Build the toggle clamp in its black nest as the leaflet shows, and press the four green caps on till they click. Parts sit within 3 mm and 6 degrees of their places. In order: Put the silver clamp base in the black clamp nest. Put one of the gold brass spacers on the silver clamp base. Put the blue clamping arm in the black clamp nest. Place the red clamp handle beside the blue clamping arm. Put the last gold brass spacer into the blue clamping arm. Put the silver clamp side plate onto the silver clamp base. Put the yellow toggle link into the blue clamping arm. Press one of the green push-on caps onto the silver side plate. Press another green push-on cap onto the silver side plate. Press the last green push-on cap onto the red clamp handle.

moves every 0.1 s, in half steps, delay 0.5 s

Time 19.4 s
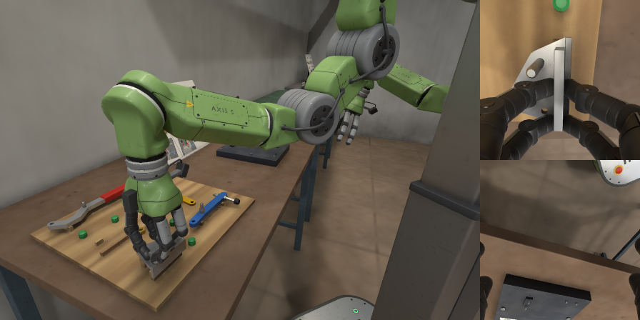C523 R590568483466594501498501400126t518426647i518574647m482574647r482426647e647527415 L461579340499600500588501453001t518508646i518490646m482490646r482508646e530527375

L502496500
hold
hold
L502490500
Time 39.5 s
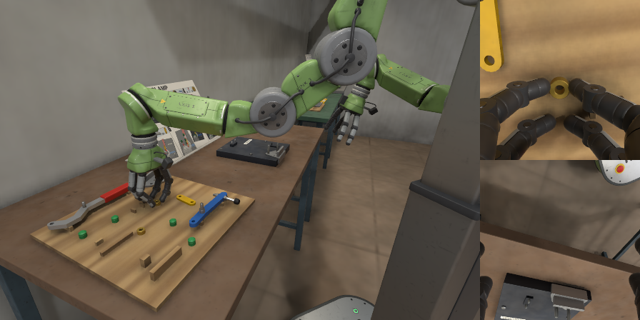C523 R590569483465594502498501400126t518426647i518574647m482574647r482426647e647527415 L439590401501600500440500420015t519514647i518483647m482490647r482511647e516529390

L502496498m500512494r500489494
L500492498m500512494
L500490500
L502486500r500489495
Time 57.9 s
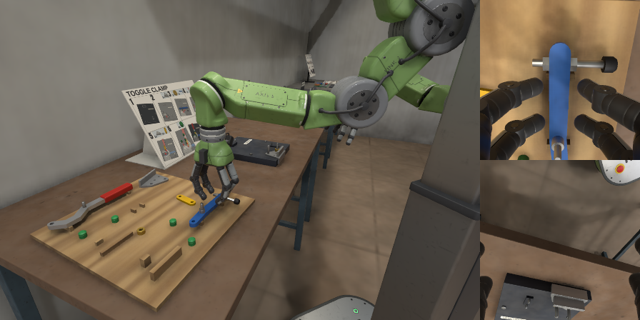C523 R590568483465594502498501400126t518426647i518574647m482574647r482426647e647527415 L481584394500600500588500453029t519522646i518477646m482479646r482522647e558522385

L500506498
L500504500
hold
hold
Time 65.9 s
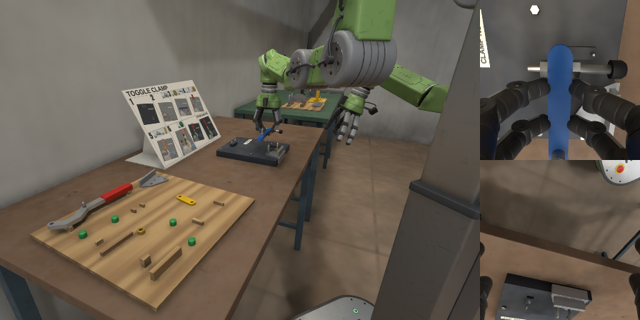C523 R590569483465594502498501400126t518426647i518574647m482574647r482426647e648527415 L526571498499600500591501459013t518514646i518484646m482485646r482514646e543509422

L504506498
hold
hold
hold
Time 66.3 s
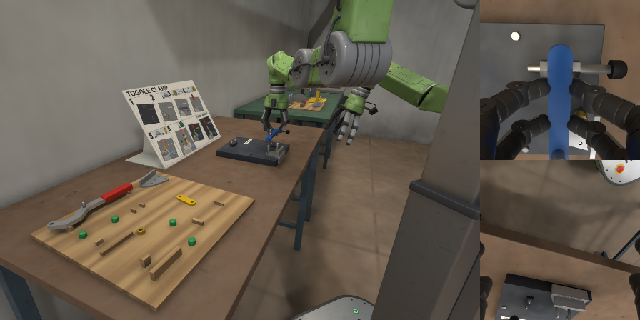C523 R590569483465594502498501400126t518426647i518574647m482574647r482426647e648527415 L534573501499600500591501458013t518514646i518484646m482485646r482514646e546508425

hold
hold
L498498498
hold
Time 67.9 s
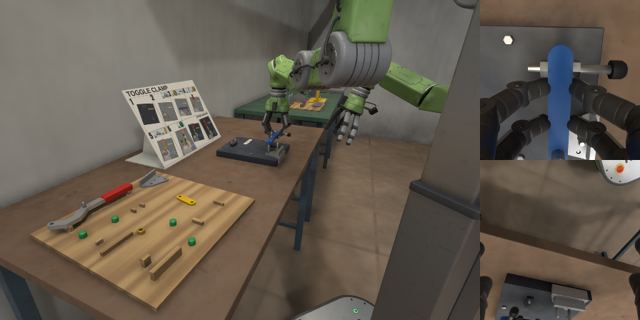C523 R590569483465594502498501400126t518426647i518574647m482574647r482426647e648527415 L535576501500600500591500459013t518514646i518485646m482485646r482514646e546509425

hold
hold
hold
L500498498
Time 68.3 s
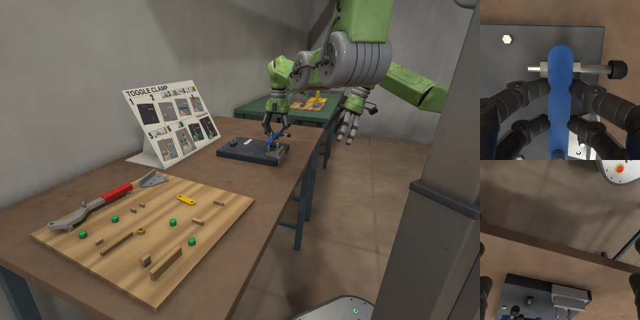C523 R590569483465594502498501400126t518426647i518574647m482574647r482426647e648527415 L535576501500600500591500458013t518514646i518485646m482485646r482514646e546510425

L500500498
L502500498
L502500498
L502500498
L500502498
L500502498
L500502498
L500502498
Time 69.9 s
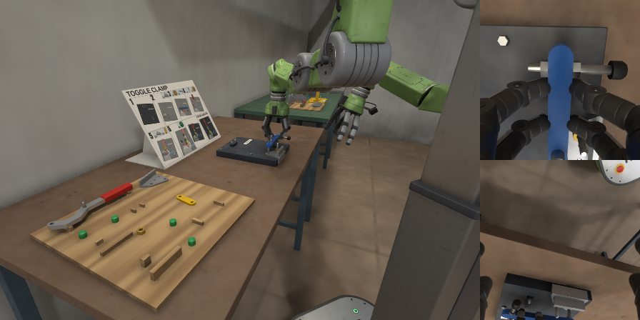C523 R590569483465594502498501400126t518426647i518574647m482574647r482426647e648527415 L535579501500600500591500458013t518514646i518485646m482484646r482514646e546511425

L500506498
L500506498
L502506498
L502506498
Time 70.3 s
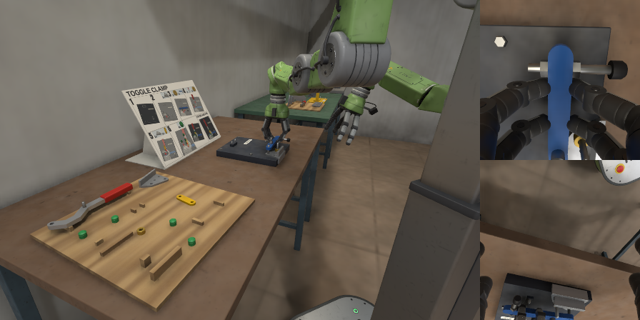C523 R590569483465594502498501400126t518426647i518574647m482574647r482426647e648527415 L535581501500600500591500458013t518514646i518485646m482485646r482514646e546512425

L500506498t501478489i499532482m499531483r499469483
L500506496
L500502498
L500500498
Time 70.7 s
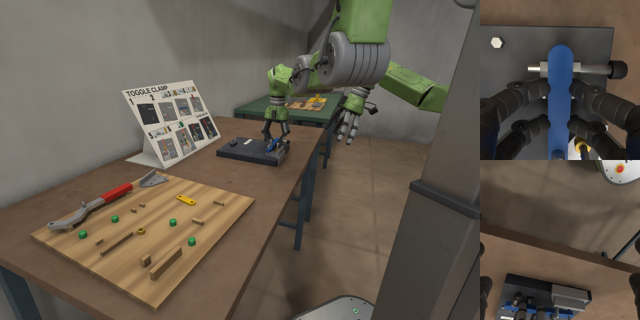C523 R590569483465594502498501400126t518426647i518574647m482574647r482426647e648527415 L535583501500600500591500459013t518514646i518485646m482485646r482514646e546512425

L502500496
L502500496
hold
hold
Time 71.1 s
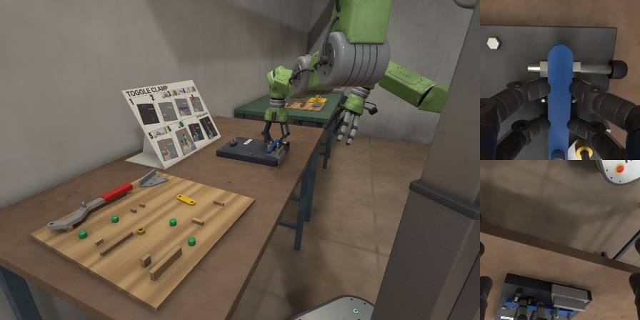C523 R590569483465594502498501400126t518426647i518574647m482574647r482426647e648527415 L535585501500600500591500459013t519514646i518485646m482485646r482514646e546513425

L502500496t500483493i499525488m499524489r499476488
Lt500494498i500509497m500509497r500491497
Lt500501500i500499500m500499500r500501500
Lt500501500r500501500
Lt500502500i500499500m500499500r500502500
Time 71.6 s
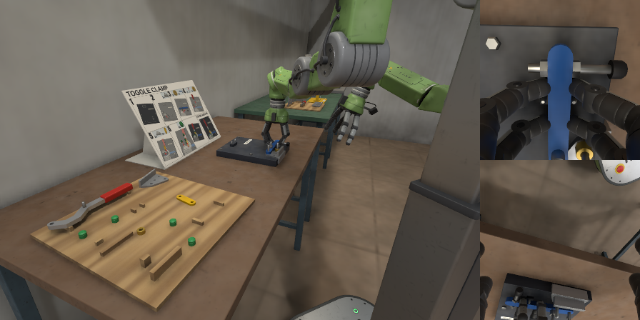C523 R590569483465594502498501400126t518426647i518574647m482574647r482426647e648527415 L535586501500600500591500458014t519514646i518484646m482484646r482514646e546513425

Lt500502500i500499500m500499500r500502500
L500500498t500506500i500496500m500496500r500506500
Li500495500m500495500
Lt500504500i500494500r500505500
Lt499502500i500495500m500499500
Li500499500
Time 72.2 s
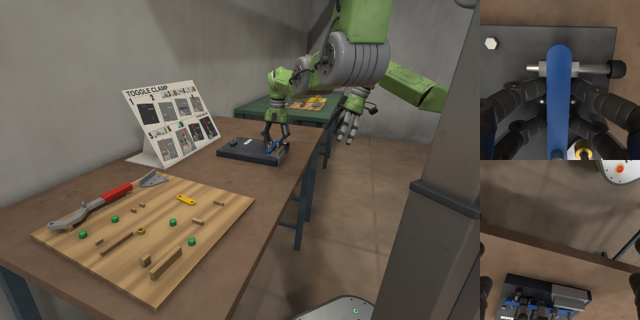C523 R590569483465594502498501400126t518426647i518574647m482574647r482426647e648527415 L535586501500600500591500458018t519516646i518481646m482481646r482516646e546513425

L500492498i500501500
L500486500i500502500
L500478500
L500472500
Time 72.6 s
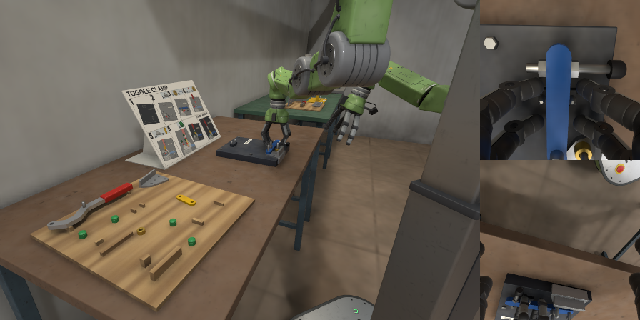C523 R590569483465594502498501400126t518426647i518574647m482574647r482426647e648527415 L535586501500600500591500458029t519522646i518477646m482477646r482521646e546513425

L498464496
L494460492
L479466479
L461474466
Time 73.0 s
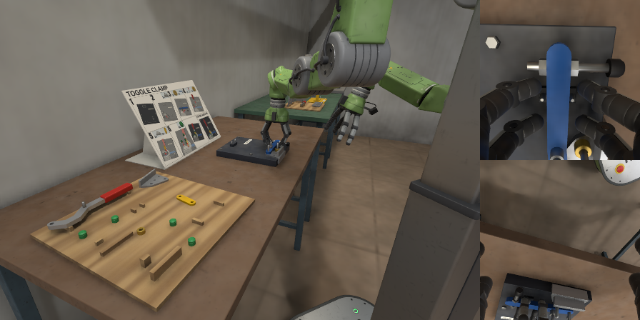C523 R590569483465594502498501400126t518426647i518574647m482574647r482426647e648527415 L535585501500600500591500458030t518523646i518476646m482477646r482523646e546513425

Re500498502 L448484456e487508467
L442488449
L436494443
L433496439
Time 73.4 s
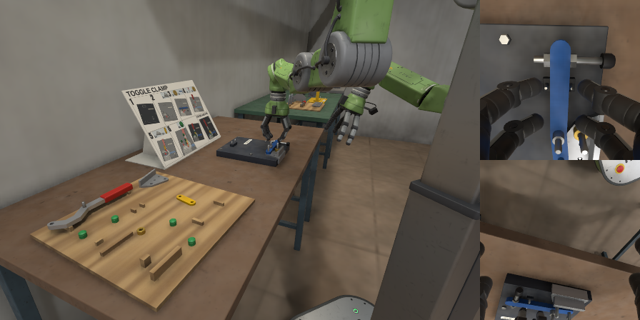C523 R590569483465594502498501400126t518426647i518574647m482574647r482426647e647527415 L534578501500600500591501458030t518523646i518477646m482477646r482523646e546510424

L431498439498502500500
L433496441
L433498439
L433498437
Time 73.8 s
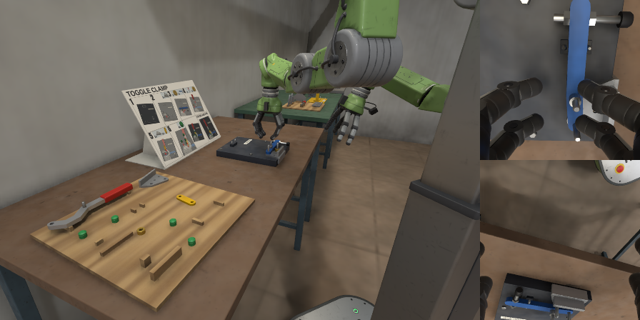C523 R590569483465594502498501400126t518426647i518574647m482574647r482426647e648527415 L524574493500600501591500459030t518523646i518477646m482477646r482523646e543511418

L431498439500502502500
L431496441
Re500498500 L429496441e487510485
L429498441
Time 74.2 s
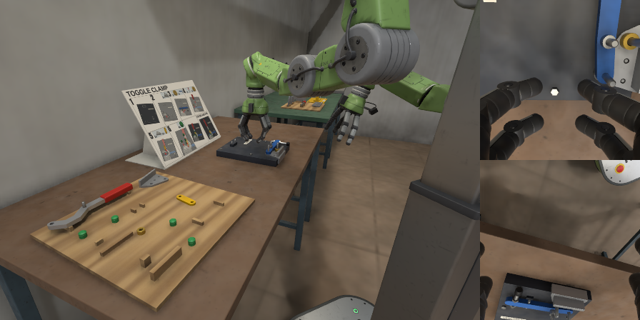C523 R590569483465594502498501400126t518426647i518574647m482574647r482426647e647527415 L510573480500600500591500458030t518523646i518477646m482477646r482523646e541512410

L429500441
L431502441
L433500441498502502500
L435500441
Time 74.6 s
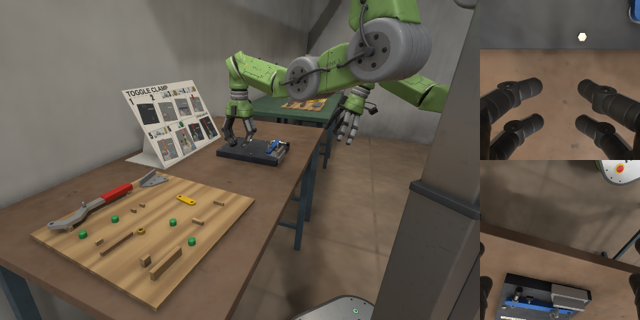C523 R590569483465594502498501400126t518426647i518574647m482574647r482426647e647527415 L495573468500600501590500457030t518523646i518477646m482477646r482523646e539513404

L433498441
L431498439
L431496439500502502500
L433498441
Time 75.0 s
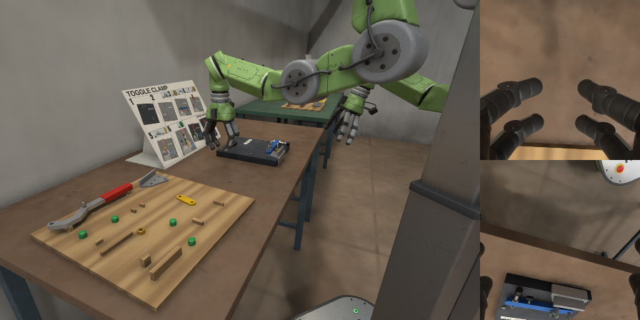C523 R590569483465594502498501400126t518426647i518574647m482574647r482426647e647527415 L480573456500600501590500457030t518523646i518477646m482477646r482523646e535514402

L433498441
L431498441
L433498439
L433496439
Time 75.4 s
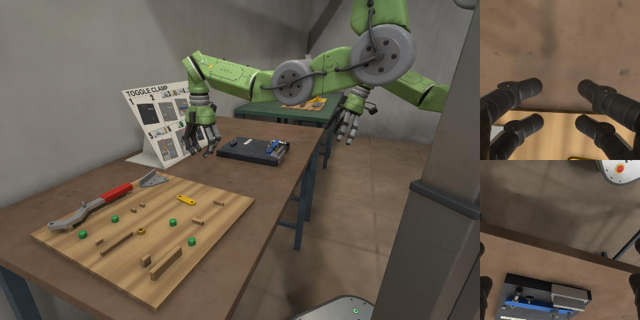C523 R590569483465594502498501400126t518426647i518574647m482574647r482426647e648527415 L465573443500600500590500456030t518523646i518477646m482477646r482523646e529514401

L433496439500502502500
L433498439
L433498439
L433496439
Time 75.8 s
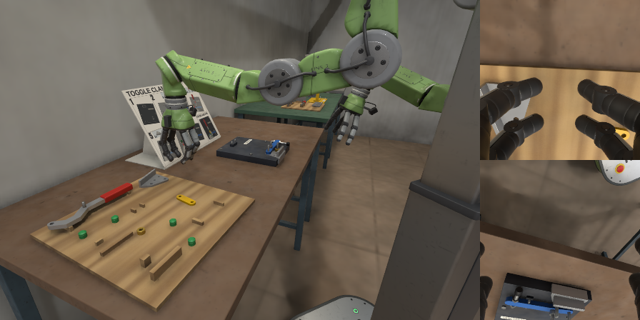C523 R590569483465594502498501400126t518426647i518574647m482574647r482426647e647527415 L450573431500600500589500455030t518523646i518477646m482477646r482523646e521514399

L433496439500502502500
L435498439
L439498441
L442500445
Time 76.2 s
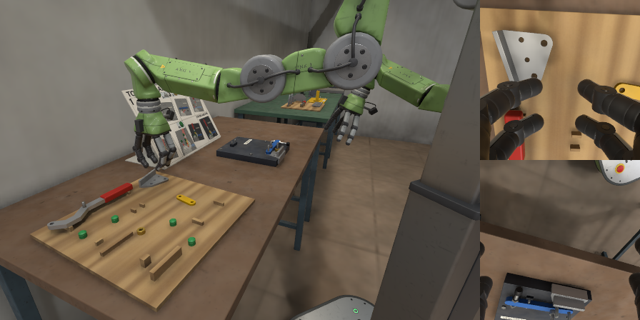C523 R590569483465594502498501400126t518426647i518574647m482574647r482426647e647527415 L436573418500600500589500454030t518523646i518477646m482477646r482523646e510512397

L448502454
L454506460
L463508466
L471510471
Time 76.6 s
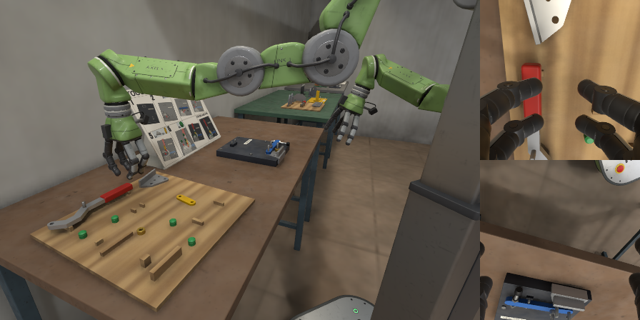C523 R590569483465594502498501400126t518426647i518574647m482574647r482426647e647527415 L421573406501600500589500454030t518523646i518477646m482477646r482523646e497507394

L481514481500502502500
L489516487
L496514494
L500510498
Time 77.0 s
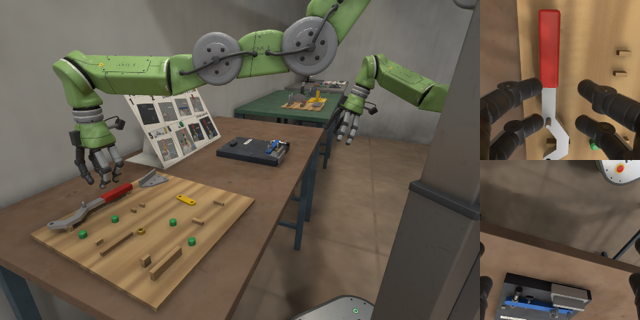C523 R590568483465594502498501400126t518426647i518574647m482574647r482426647e648527415 L409574395501600500589500454030t518523646i518477646m482477646r482523646e486502390

hold
hold
hold
hold
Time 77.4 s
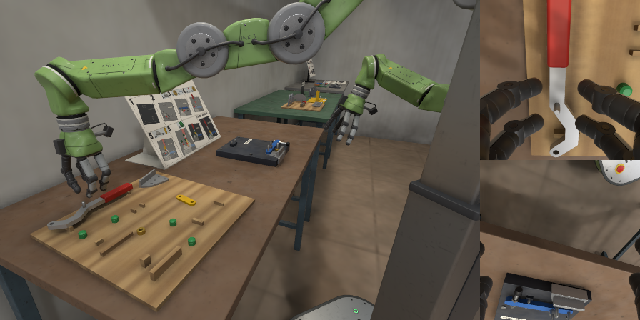C523 R590569483465594502498501400126t518426647i518574647m482574647r482426647e647527415 L404578391500600500588500453030t518523646i518477646m482477646r482523646e480498388

hold
L504498500
L506496500
hold
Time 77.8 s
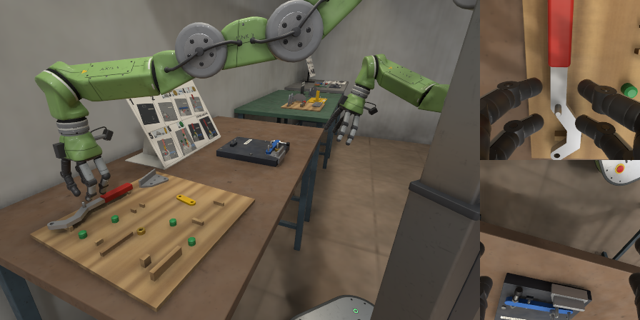C523 R590569483465594502498501400126t518426647i518574647m482574647r482426647e647527415 L404579391500600500588500453030t518523646i518477646m482477646r482523646e480499388

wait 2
L502502500
L502506500
L502510500
L502512500
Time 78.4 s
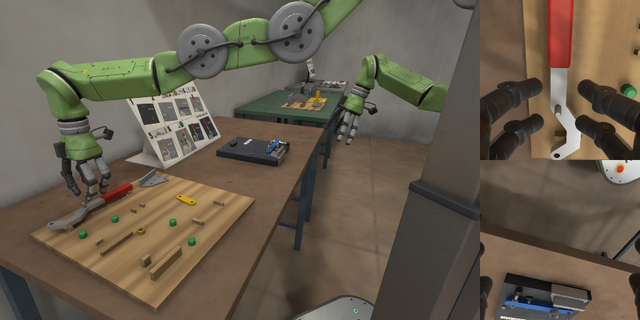C523 R590569483465594502498501400126t518426647i518574647m482574647r482426647e647527415 L404579391500600500588501453030t518523646i518477646m482477646r482523646e480499388

L504516500
L502518500
L502520500
L502520500
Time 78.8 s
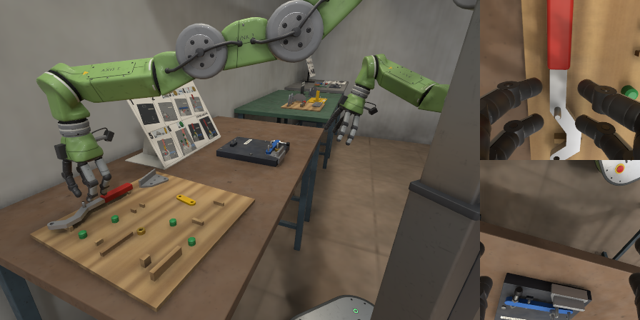C523 R590569483465594502498501400126t518426647i518574647m482574647r482426647e647527415 L404580391500600500588500453030t518523646i518477646m482477646r482523646e480499388

L502518500
L502514500
L504508500
L502502500
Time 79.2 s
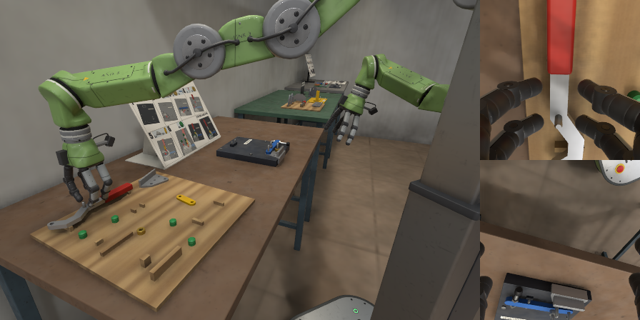C523 R590569483465594502498501400126t518426647i518574647m482574647r482426647e647527415 L404584391500600500588500453030t518523646i518477646m482477646r482523646e479499388

L502500498
hold
hold
hold
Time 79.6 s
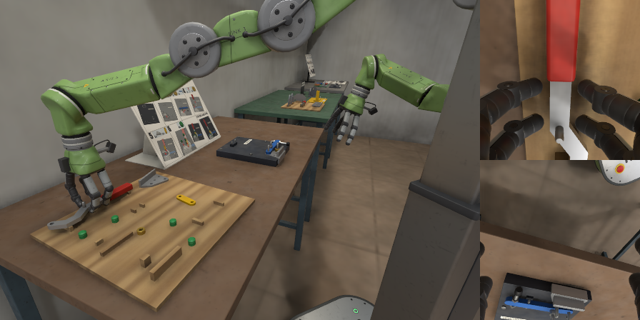C523 R590569483465594502498501400126t518426647i518574647m482574647r482426647e647527415 L404588391500600500588500453030t518523646i518477646m482477646r482523646e477499389

L506496498t500495500i500504500m500504500r500496500
hold
L506498498i500504500m500504500
Lt500495500i500504500m500504500r500496500
Li500504500m500504500r500496500
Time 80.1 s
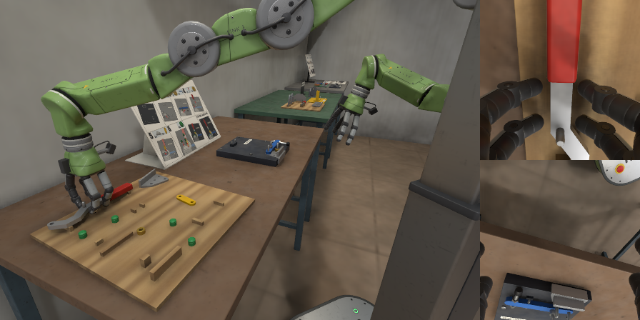C523 R590569483465594502498501400126t518426647i518574647m482574647r482426647e647527415 L404589391500600500588500453030t518523646i518477646m482477646r482523646e476498389

Lt500495500i500504500m500504500r500496500
Lt501500500i500504500m500501500r500496500
Lt500501500i500499500m500499500r500496500
Lt500495498i500506498m500506498r500495498
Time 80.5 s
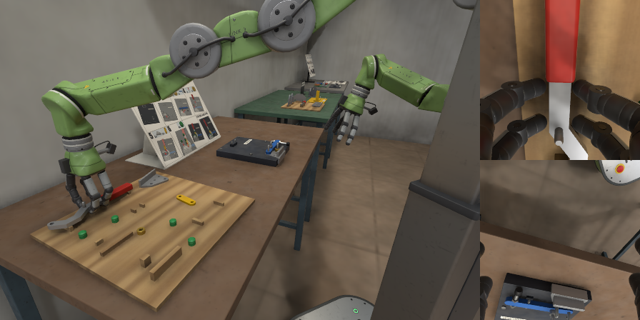C523 R590569483465594502498501400126t518426647i518574647m482574647r482426647e647527415 L404589391500600500588500453022t518518646i518480646m482481646r482519646e477499388

Lt500485494i500519492m500520492r500482492
Lt500481492i500525489m500525489r500477489
L504494500t500483492i500524489m500524489
L504492500
L504488500t500483492i500524489m500524489r500478489
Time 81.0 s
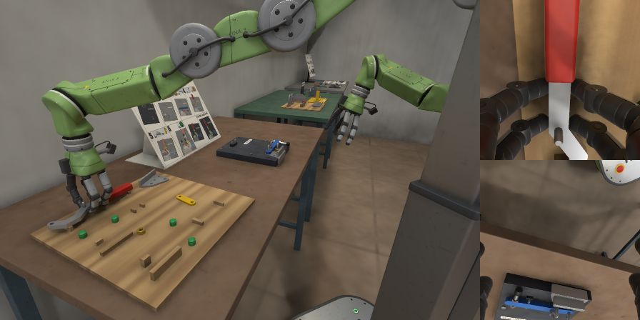C523 R590569483465594502498501400126t518426647i518574647m482574647r482426647e647527415 L404589391500600500588500453017t518516647i518483647m482483647r482515647e477499388

L502482500i500525488m500525488r500477489
L504480498t500482492
L504478498t500481490i500527486m500527486r500475487
L504478498t500479490i500529485m500529485r500473486
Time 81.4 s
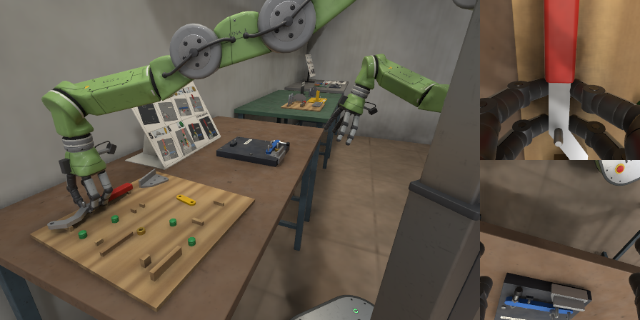C523 R590569483465594502498501400126t518426647i518574647m482574647r482426647e647527415 L404589391500600500588500453012t518513646i518485646m482485646r482513646e477499388

L504482500t500477488i500532482m500532482r500470483
L504488500
L504492498
L504492498
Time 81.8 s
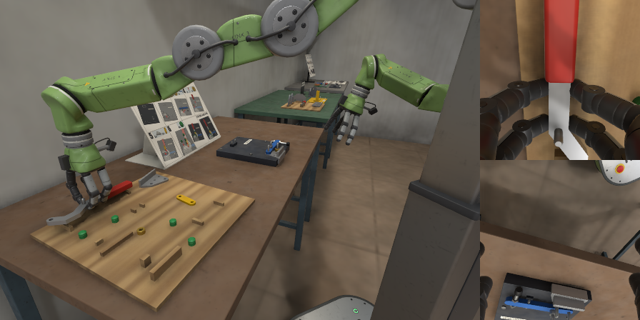C523 R590569483465594502498501400126t518426647i518574647m482574647r482426647e647527415 L404586391500600500588500453012t518513646i518485646m482485646r482513646e478500389

hold
hold
hold
L504490500
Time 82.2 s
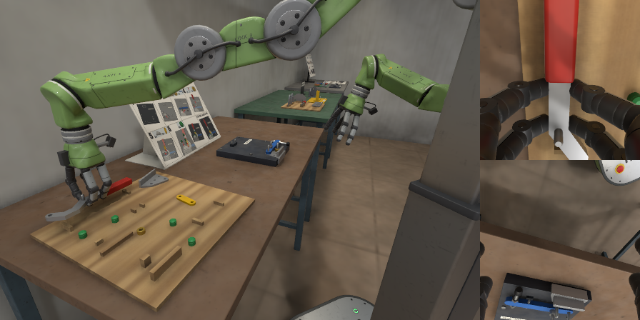C523 R590569483465594502498501400126t518426647i518574647m482574647r482426647e648527415 L404584391500600500588500453011t518513646i518485646m482485646r482513645e479500389

L504486500
L506480502500498500500
L510476504500496500500
L516470511502494500500e518510505
L523470517502492500500
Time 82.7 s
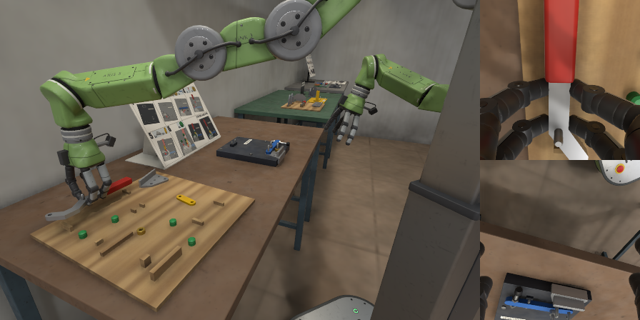C523 R590569483465594502498501400126t518426647i518574647m482574647r482426647e648527415 L404584391500600500588500453011t518513646i518485646m482485646r482513645e480500388

L529472523500490500500
L537474530500486498500
L544478538500482498500
L550482542500480498500
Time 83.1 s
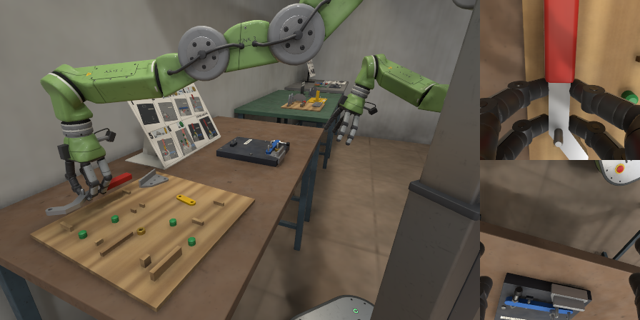C523 R590569483465594502498501400126t518426647i518574647m482574647r482426647e648527415 L405580392499600500589500455011t518513646i518485646m482485646r482513645e481500389

L556488551502478500500
L558492555502476500500
L563496561502474498500e547518520
Re500506502 L565498565502472498500e547516520
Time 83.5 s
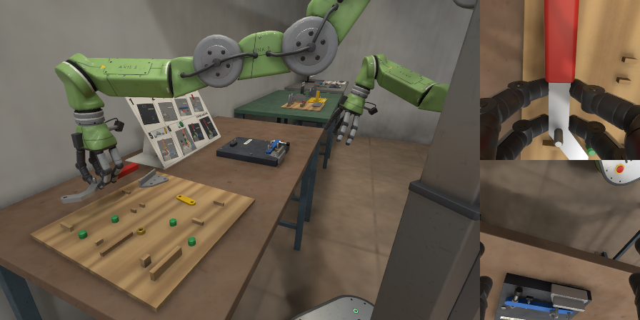C523 R590569483465594502498501400126t518426647i518574647m482574647r482426647e648526415 L411575398499600500593501463011t518513646i518485646m482485646r482513645e488503391

L567500565500470498500e549514518
L567498565500470498500
L569498565502472498500
L571500563502472498500
